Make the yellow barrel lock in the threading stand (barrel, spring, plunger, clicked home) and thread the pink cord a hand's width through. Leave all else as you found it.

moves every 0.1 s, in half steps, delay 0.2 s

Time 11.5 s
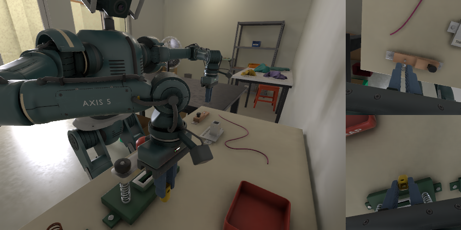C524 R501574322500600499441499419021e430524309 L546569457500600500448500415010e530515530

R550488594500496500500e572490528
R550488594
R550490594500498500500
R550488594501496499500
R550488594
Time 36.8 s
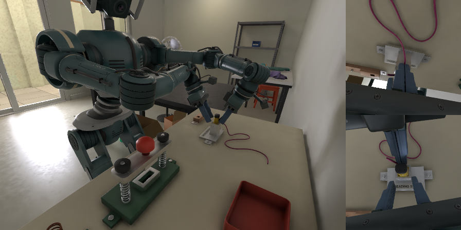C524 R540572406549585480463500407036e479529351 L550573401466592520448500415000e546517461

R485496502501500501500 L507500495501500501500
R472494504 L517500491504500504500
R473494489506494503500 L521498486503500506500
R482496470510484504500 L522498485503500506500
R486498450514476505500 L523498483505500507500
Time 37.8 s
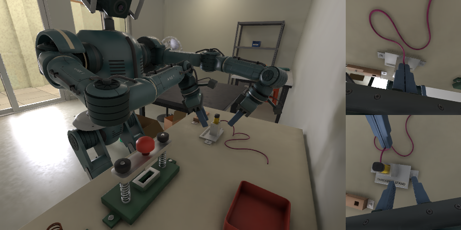C524 R533571394547588502484511402036e465531331 L558573397459588524448500414000e540519446

R488500435515470508500
R487500443513472506500
R491498457510478504500
R494498471507486504500
R497500486
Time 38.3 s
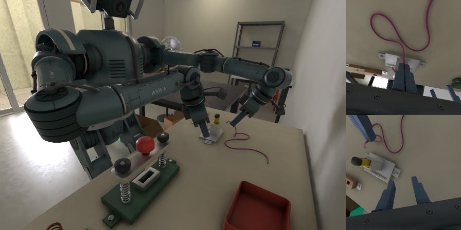C524 R529570375536589529513527404036e447533318 L559573396458587525448500414000e538519443

R498500496500498500500
hold
hold
hold
hold
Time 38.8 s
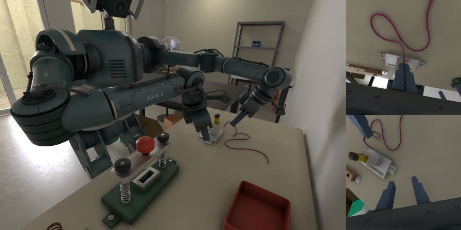C524 R529570372534588533517529406036e446533317 L559572396458587525448500414000e538519443

hold
hold
hold
hold
hold
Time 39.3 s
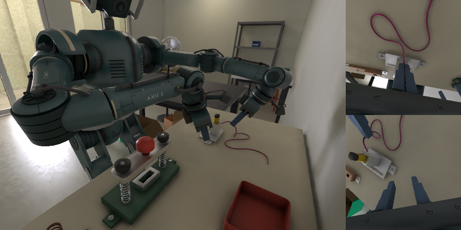C524 R529570372534588533517529406036e446533317 L559572396458587525448500414000e538519443

hold
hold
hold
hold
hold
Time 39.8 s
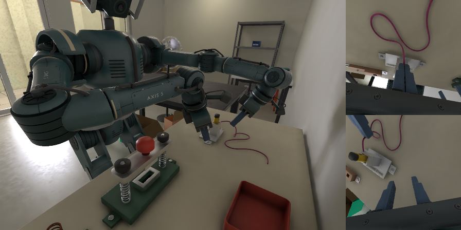C524 R529570372534588533517529406036e446533317 L559572396458587525448500414000e538519443

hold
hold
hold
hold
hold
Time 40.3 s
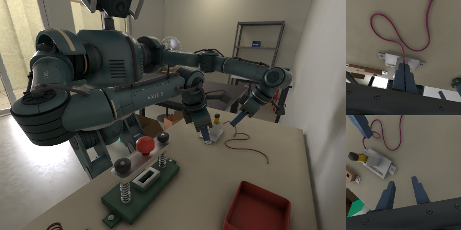C524 R529570372534588533517529406036e446533317 L559572396458587525448500414000e538519443

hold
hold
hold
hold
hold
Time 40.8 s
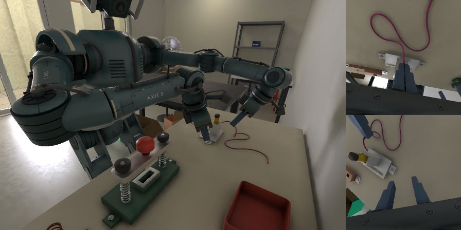C524 R529570372534588533517529406036e446533317 L559572396458587525448500414000e538519443

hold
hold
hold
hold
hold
